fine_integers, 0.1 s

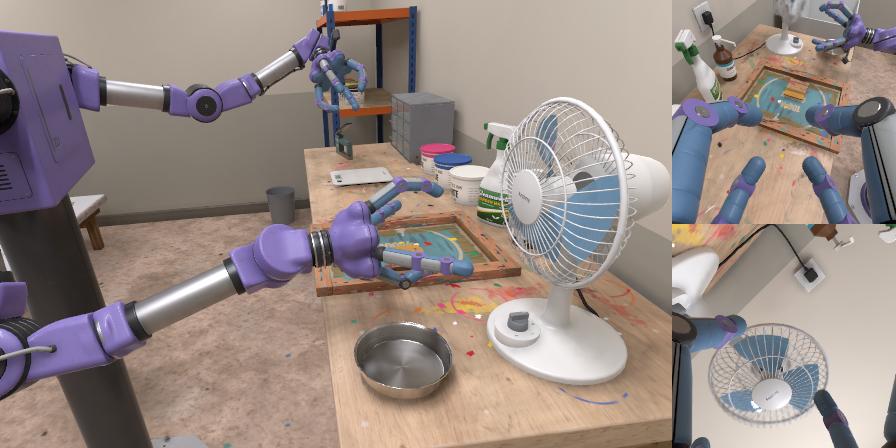R 739 -439 183, 99 -10 3, -3 5 100, 112, tips 0 -66 179, 146 0 157, 0 65 179, -146 0 157. L 795 169 335, 12 -85 -52, -61 -47 63, 70, tips 0 45 179, 45 0 179, 0 -45 179, -45 0 179. Camera 409 -1011 485, 24 88 -40, 96 -29 -6
73901,-43886,18268,11935,11377,11134,11161,0,-6572,17899,14604,-1,15740,1,6549,17888,-14610,-2,15735,79463,16898,33530,20667,-6373,5146,6976,0,4473,17891,4463,2,17880,-1,-4463,17874,-4459,0,17879

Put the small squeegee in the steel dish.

74770,-43638,17279,13691,11160,10095,11187,0,-6554,17898,14557,-1,15694,1,6527,17906,-14559,-1,15693,79477,18017,33823,19955,-6385,5568,7006,0,4466,17893,4492,2,17918,-1,-4490,17918,-4491,0,17918
